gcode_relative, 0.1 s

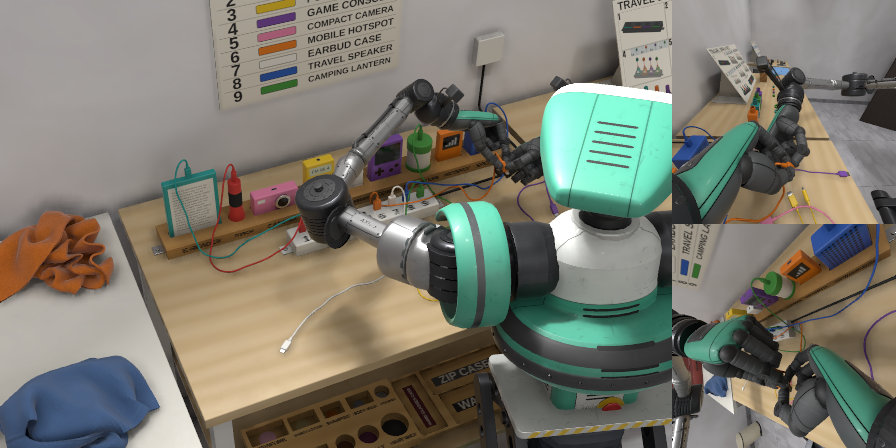R 461 27 159, -60 80 -5, 55 37 -75, 0, tips 17 37 105, 18 59 107, 7 45 63, -10 43 56, -22 42 51. L 479 27 171, -56 -39 -73, -51 86 -8, 0, tips 15 -37 124, 17 -56 126, 6 -44 70, -10 -40 62, -21 -39 56. Base. Camera -926 533 1324, 73 -9 -67, -12 -99 1

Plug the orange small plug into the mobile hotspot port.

T1 G91 G1 X0.0 Y0.0 Z0.0 A0.0 B0.0 C0.0 S0.1
T1 M100 (thumb) -0.5 -3.5 1.5
T1 M100 (index) -0.5 3.5 1.5
T2 M100 (thumb) 0.0 0.9 0.5
T2 M100 (middle) 0.0 -0.1 -1.9
T2 M100 (ring) 0.0 -0.5 -1.2
